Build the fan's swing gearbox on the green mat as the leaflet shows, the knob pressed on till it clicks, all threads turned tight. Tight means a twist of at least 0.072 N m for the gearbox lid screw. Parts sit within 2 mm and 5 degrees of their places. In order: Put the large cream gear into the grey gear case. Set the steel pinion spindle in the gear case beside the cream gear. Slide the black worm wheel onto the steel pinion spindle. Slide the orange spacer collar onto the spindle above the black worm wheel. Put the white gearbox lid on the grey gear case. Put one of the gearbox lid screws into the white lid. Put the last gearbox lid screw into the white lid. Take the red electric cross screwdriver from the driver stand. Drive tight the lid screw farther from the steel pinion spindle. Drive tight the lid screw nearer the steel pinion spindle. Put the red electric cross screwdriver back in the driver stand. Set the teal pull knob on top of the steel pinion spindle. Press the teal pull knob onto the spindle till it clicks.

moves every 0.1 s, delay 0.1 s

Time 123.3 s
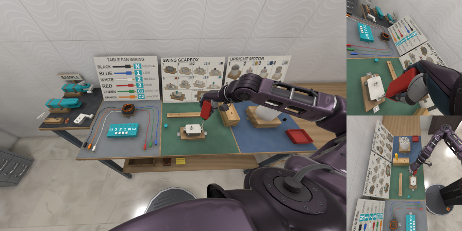C552 R531598335499600500440499580036t508514604i519560605m504564605r488565602l477557592e600552277 E483552

hold
hold
R500500500500497500500
R500499500500492500500t516544481i498477492
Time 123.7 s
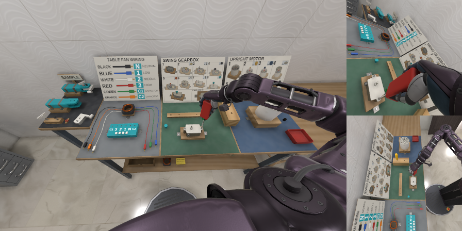C552 R531598335499600500440499580036t508514604i519560605m504564605r489565602l477557592e600552277 E483552

R500499500500491500500
R500499500501492500500
R499499500501494500500t518544480m499483494
R499499500500495500500
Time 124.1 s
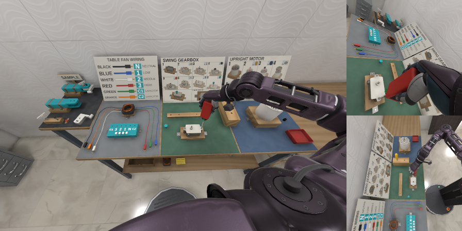C552 R531598334499600500429499570036t508514604i520560605m505564606r489566602l477557592e600552277 E483552

R499499500500496500500
R499499499500497500500
R499499499501497500500
R499499499501497500500
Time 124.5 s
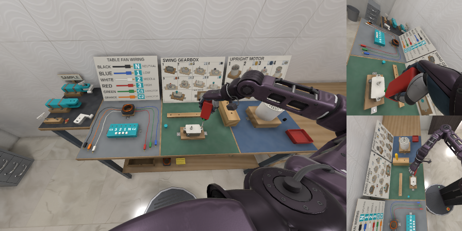C552 R531598334499600500423499564036t510513604i520560605m505564605r489565602l477557592e600552277 E483552

R499499499500497500500
R499499499500496500500
R499499500500496500500
R499499500501497500500t513545479i497476491r501494499
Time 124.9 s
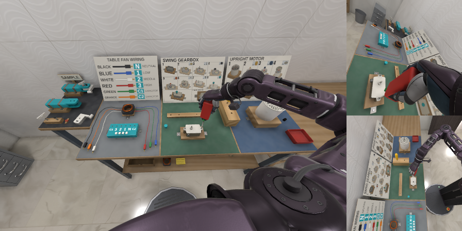C552 R531598334499600500418500557036t513513604i520561605m504563605r489563602l477557592e600553277 E483552

R499499499501497500500
R499499499500496500500
R499499499500496500500
R499499499500496501500t509544480r501494499
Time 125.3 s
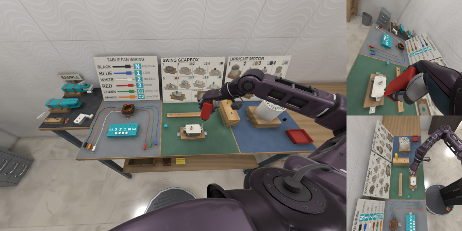C552 R531598334500600500414500551036t517513604i519561605m504562605r489562602l477557592e599553278 E483552

R499499499500496501500
R499499499500497500500
Rt506544481
hold
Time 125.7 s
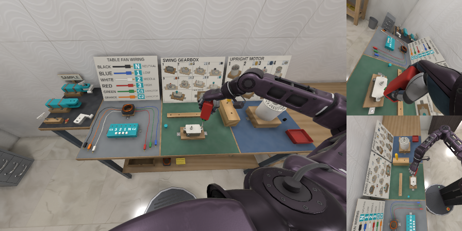C552 R531598334499600500410499545035t519514604i519562605m504562605r489560602l477557592e599553278 E483552

Rt504544481m500487496
hold
hold
Rt503543481i498474491m500486495r501495499
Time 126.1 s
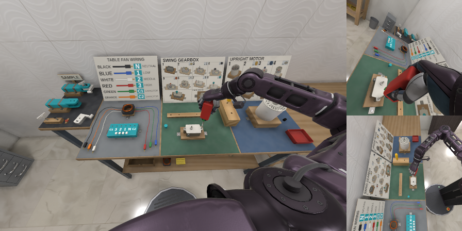C552 R531598334499600500410499544035t519514604i519562605m504562605r489560602l477557592e599553279 E483552

hold
R500499499500499500500
R500499499500497500500
R499499500501495500500t502543481
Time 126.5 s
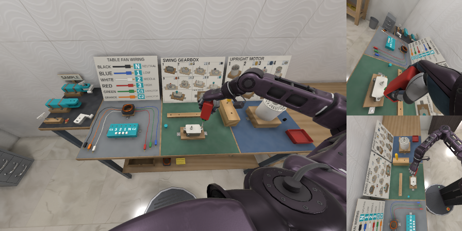C552 R531598334499600500410499544035t518514604i519562605m504562605r489560602l477557592e599553279 E483552

R499499499500495500500
R499499499500495500500t500543481
R499499499500495500500
R499499499500495500500t499543482r502495499
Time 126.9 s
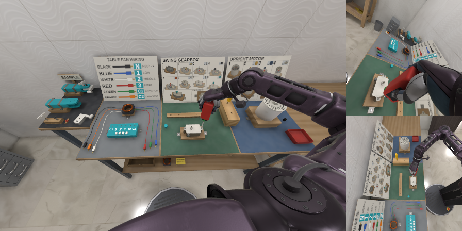C552 R531598334499600500407499537035t519514604i518562605m504561605r489560602l477557592e599554279 E483552

R499499499500495500500
R499499499500495500500t498543482
R499499499500494500500
R499499499500494500500
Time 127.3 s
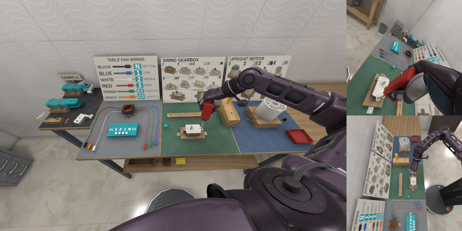C552 R531598334499600500405499530035t519514604i518562605m503561605r490560602l477557592e598554280 E483552

R499499500500495500500t498543482i498475491
R499499500500495500500
R499499499500495500500
Rt498543482i502476492
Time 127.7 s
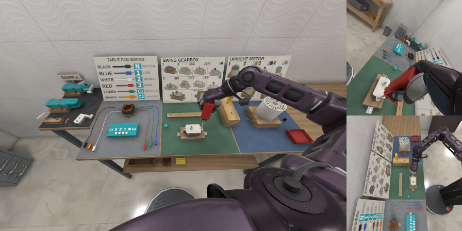C552 R531598334499600499403499523035t517514604i515562605m503561605r490560602l477557592e598555281 E483552

hold
hold
Rt497543481
hold
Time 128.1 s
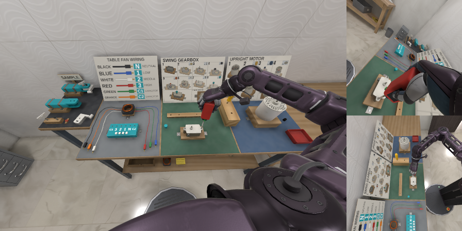C552 R531598334499600499402499520035t516514604i516562605m503561605r490561602l477557592e597555282 E483552

R499498500501501500500
R499497500501502500500
R499494499500502500500t497543482
R498489499
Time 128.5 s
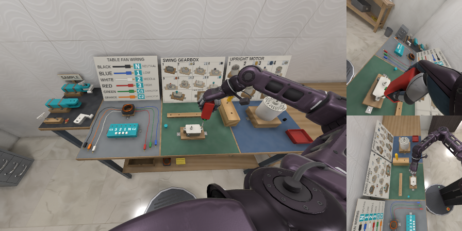C552 R531598334499600500402499522035t514514604i516562605m503562605r490562602l477557592e598555281 E483552

R496482500
R494477501500502500500
R492481502500509500500
R492488502500516500500t504543482r500493498
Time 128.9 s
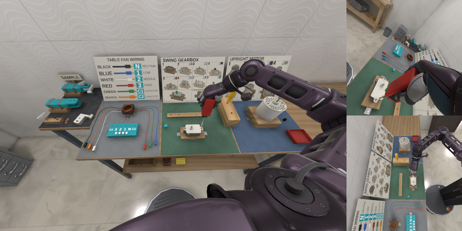C552 R530592334499600499403499523036t509513604i516561605m503562605r491563603l477557592e597554282 E483552

R491492502501520500500
R490494502501520500500
R488495502500520500500
R487495502500520500500
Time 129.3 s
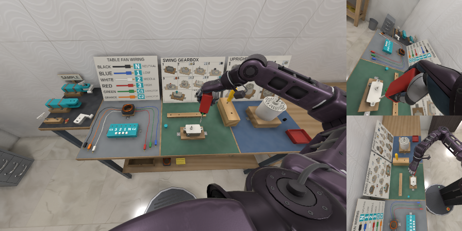C552 R527588335499600500412499547036t509513604i516561605m503562605r490564602l477557592e597554282 E483552

R487496502500520500500t506543482r500493499
R487497502500520500500
R486499502500520499500
R484501501500518499500
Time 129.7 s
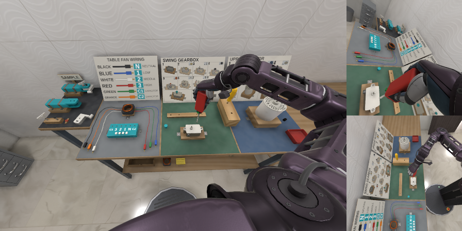C552 R522587337499600500429499570036t511513604i516561605m503562605r490563602l477557592e595555286 E483552

R475506501500511500500e485508520
R468510500e481510523
R471510500500501500500
R480508499
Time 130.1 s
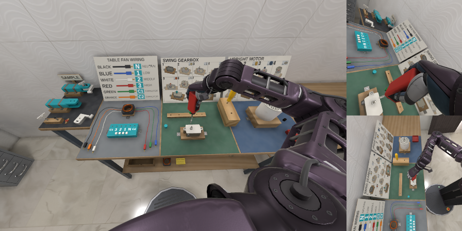C552 R513590338500600500442500581036t511513604i516561605m503562605r490563602l477557592e589559294 E483552

R491503498
R497500498
hold
hold
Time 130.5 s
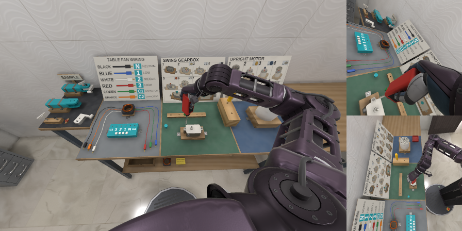C552 R508592338500600500442500582036t511513604i516561605m503562605r490563602l477557592e585561298 E483552

hold
hold
hold
hold
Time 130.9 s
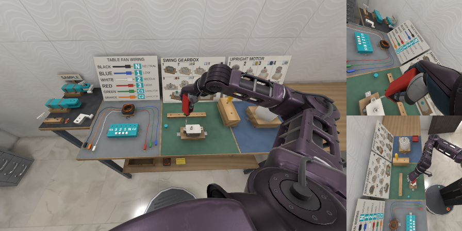C552 R508592338500600500442500581036t511513604i516561605m503562605r490563602l477557592e585562298 E483552

Rt505543482
hold
hold
hold
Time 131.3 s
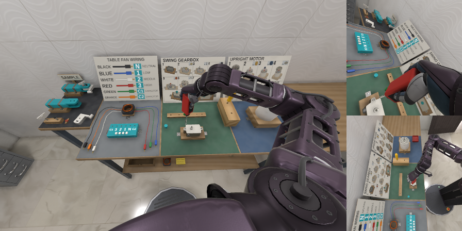C552 R508592338499600500442500581036t512513604i516561605m503562605r490563602l477557592e585562298 E483552

hold
hold
hold
hold
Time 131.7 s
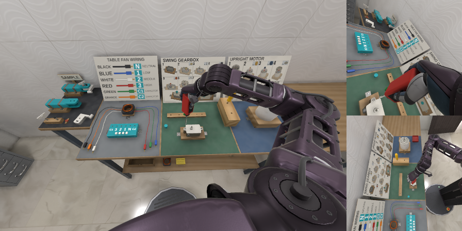C552 R508592338499600500442500581036t512513605i516561605m503562605r490563602l477557592e585562298 E483552

hold
hold
hold
R499499498
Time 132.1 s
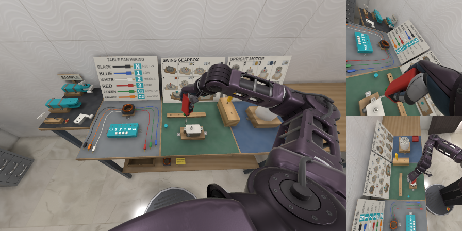C552 R508592338499600500442500581036t512513605i516561605m503562605r490563602l477557592e585562298 E483552

R499500497
R499501495
R499502495
R499502495500499500500
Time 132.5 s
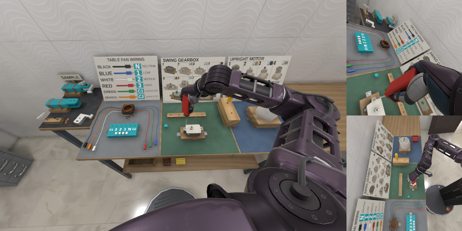C552 R508593337499600500442500581036t512513605i516561605m503562605r490563602l477557592e585562298 E483552

R499502495
R499502494
R499502494501500500500
R499502495
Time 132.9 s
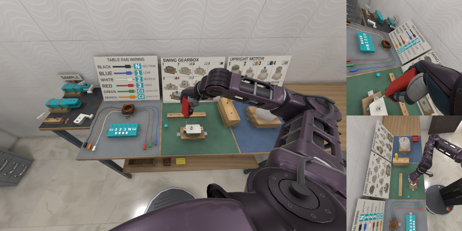C552 R508594335499600500441500581036t512513605i516561605m503562605r490563602l477557592e586562297 E483552

R499503496t505544482r499494499
R499503497
R499503499
R499503499
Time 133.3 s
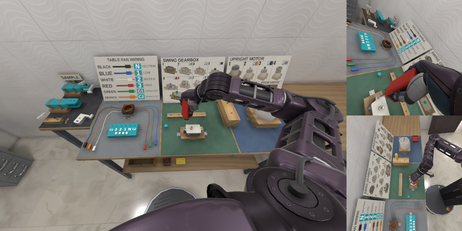C552 R508596334499600500441499581036t514513605i516561605m503562605r489562602l477557592e586563296 E483552

R498503499
hold
R499498499t502543482i501476492
hold
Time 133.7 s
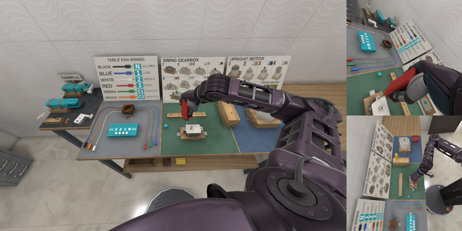C552 R508597334499600501441499581035t514513605i516561605m503562605r489562602l477557592e586563296 E483552

hold
R499499499
hold
Rt501544482
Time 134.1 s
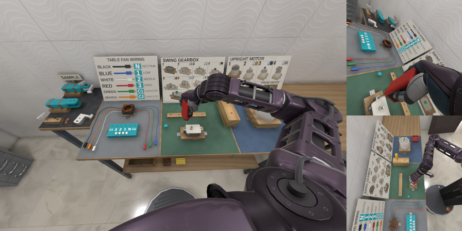C552 R508597334499600500441499581035t514513605i516561605m503562605r489562602l477557592e586563296 E483552

hold
hold
R499502499
R499504499
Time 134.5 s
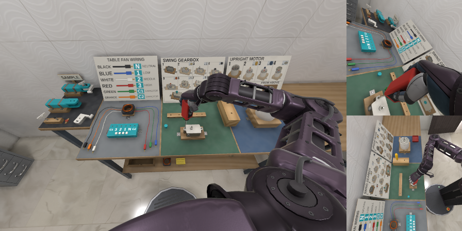C552 R508597334499600500441499581035t513513605i516561605m503562605r489562602l477557592e586563296 E483552

R499507499
hold
R500507500
hold
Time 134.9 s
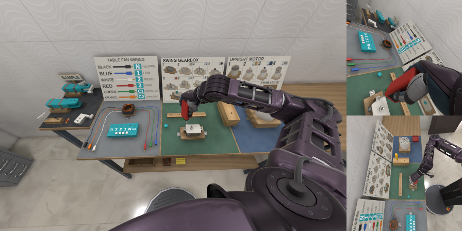C552 R508597334499600501441498581035t513513605i516561605m503562605r489562602l477557592e586563297 E483552

Rt501543482r500494499
R500506500
hold
hold
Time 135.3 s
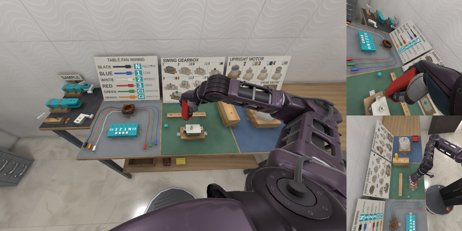C552 R508597334499600501441498581035t512513605i516561605m503562605r489562602l477557592e587563297 E483552

hold
hold
R499506500
hold
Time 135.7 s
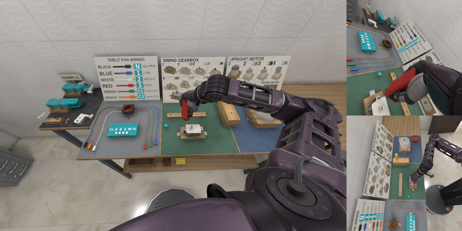C552 R508597334499600501441498581035t512513605i516561605m503562605r489562602l477557592e587563296 E483552

hold
R500507500
hold
R500506499499501499500
